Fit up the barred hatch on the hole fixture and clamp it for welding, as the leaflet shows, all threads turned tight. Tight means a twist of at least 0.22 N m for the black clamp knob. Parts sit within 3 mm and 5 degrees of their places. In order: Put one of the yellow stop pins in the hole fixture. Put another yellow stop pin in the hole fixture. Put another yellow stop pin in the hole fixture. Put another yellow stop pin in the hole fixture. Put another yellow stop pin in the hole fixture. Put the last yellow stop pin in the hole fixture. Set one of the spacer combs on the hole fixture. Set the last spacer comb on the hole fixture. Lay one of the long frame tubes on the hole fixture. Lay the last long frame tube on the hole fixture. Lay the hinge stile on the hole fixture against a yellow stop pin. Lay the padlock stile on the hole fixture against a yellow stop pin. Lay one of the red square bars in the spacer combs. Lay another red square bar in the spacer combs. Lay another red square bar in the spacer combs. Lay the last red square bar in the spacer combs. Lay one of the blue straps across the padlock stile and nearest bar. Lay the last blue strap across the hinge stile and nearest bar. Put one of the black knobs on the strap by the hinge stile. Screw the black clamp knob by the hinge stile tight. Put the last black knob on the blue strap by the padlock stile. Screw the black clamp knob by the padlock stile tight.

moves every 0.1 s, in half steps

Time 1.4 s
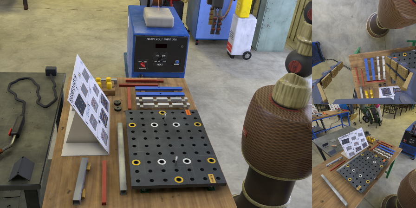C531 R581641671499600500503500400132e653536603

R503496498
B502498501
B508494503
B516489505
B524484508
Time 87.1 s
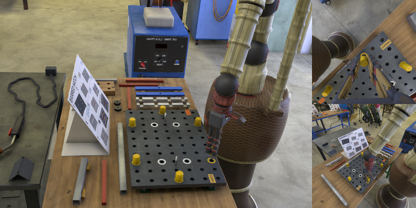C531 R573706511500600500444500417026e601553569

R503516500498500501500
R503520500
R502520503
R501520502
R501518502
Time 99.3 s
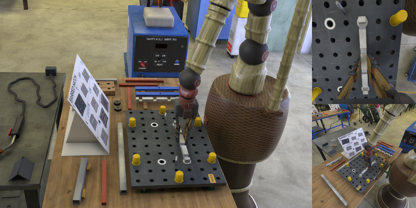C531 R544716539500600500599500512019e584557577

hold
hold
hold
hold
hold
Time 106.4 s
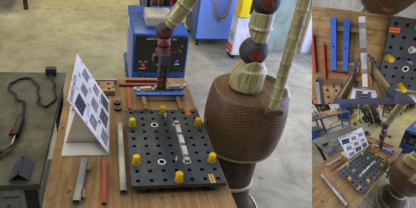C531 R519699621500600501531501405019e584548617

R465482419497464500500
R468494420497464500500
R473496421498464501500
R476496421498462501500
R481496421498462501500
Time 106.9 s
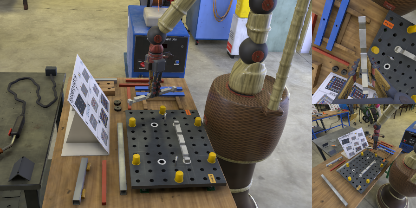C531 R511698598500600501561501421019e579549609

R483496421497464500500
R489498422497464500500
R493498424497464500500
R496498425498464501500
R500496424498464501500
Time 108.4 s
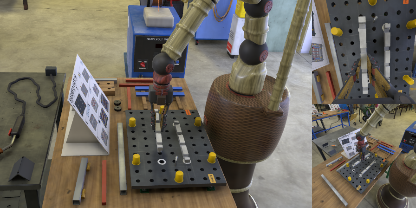C531 R518704537500600501600500509019e576556580

R511542478497488500500
R505528494
R502512503
hold
hold
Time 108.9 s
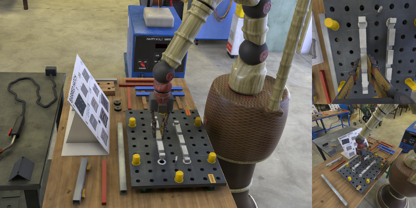C531 R519709536500600500599500513019e573560577

hold
hold
hold
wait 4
R503498500
R504502502
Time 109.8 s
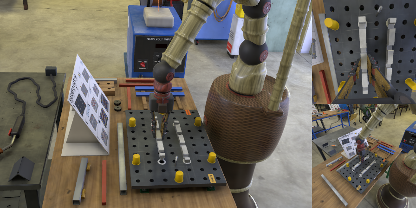C531 R519710535500600500599500512019e573560577

R502510503
R502516503
R502520503498500501500
R501518502
R501510502
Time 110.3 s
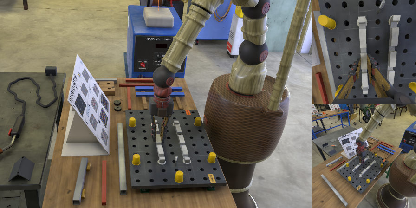C531 R519715536500600500599500513019e571562575

R501504502
hold
hold
R502500503500500500512
hold
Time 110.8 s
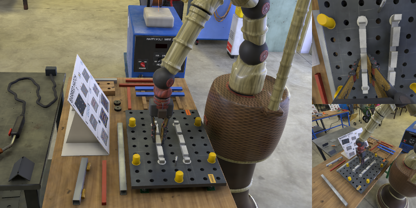C531 R519716536500600500599500513019e571563575

hold
hold
hold
hold
hold
R501492502
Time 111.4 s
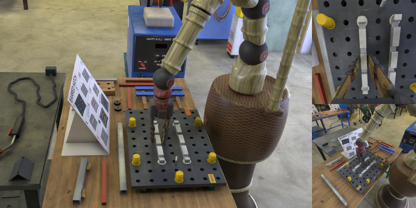C531 R519716536500600500599500513032e570563575

R501486502
R502470499
R504456492498504501500
R504454470498514501500
R506460449500526500514
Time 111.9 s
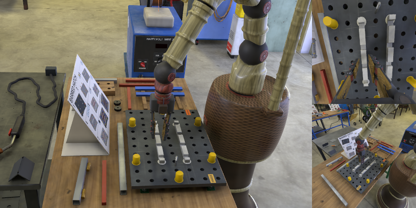C531 R519708532499600499600501508032e574559576

R507472434502532499500
R506480425500534500500
R506486425499536498500
R508490428499536498500
R506492429498536501500
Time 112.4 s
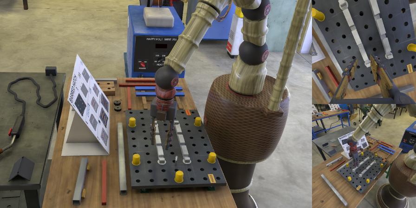C531 R521704512500600501597500475046e575562567

R508494428498536501500
R507496427498536501500
R507496427498536501500
R507496427497536500500
R507496427497536500500
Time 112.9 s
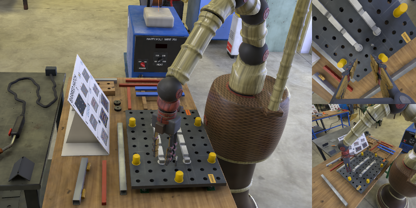C531 R523704491500600500583500444046e575568556

R507496427498534501500
R508496428500534500500
R507496427498536501500
R507498427498536501500
R508496428498536501500
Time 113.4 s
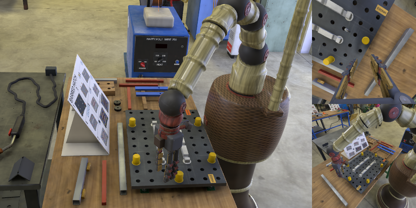C531 R524704470500600501559501419046e575577544

R508496428498536501500
R507498427497536500500
R507500427497534500500
R506502429498534501500
R507506434498534501500
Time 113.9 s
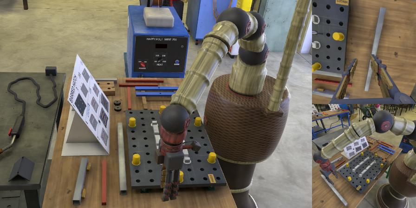C531 R526705450500600501529501404046e574589532

R507510444498528501500
R506510459498520501500
R503508480498510501500
R502504496
R502500503
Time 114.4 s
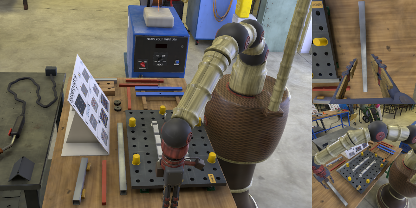C531 R527708440500600501513501401046e574598526

hold
hold
hold
R501502502
R501508502
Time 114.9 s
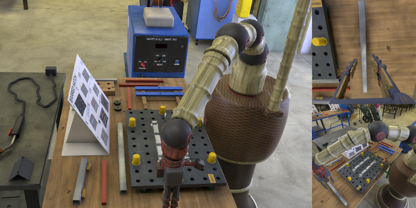C531 R527709440500600500513500401046e574598526

R501524504
R501540504
R500552503
R500554503
R501548504
